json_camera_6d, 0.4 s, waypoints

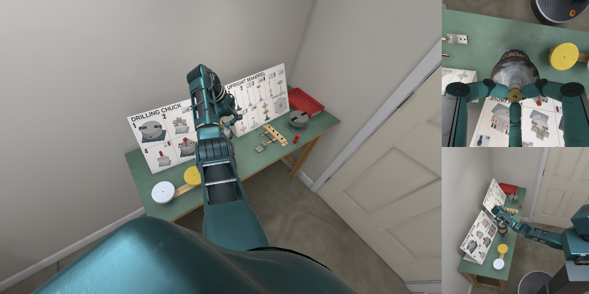R 3 -83 768, 0 61 79, -99 13 -11, 23, tips 0 -20 137, 17 10 137, -18 10 137. Base. Head 46 52. Camera 825, 0 -61 -79
{"arm": {"position": [0.003, -0.083, 0.768], "rotation": [0.171, 0.779, -0.603, -0.985, 0.133, -0.109], "gripper": 0.023, "thumb": [0.000, -0.020, 0.137], "index": [0.017, 0.010, 0.137], "middle": [-0.018, 0.010, 0.137]}, "base": [0.000, 0.000, 0.000], "head": [0.806, 0.913]}

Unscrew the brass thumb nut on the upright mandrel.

{"arm": {"position": [0.003, -0.083, 0.768], "rotation": [-0.076, 0.790, -0.609, -0.997, -0.061, 0.046], "gripper": 0.003, "thumb": [0.000, -0.015, 0.134], "index": [0.011, 0.006, 0.133], "middle": [-0.011, 0.006, 0.133]}, "base": [0.000, 0.000, 0.000], "head": [0.806, 0.913]}
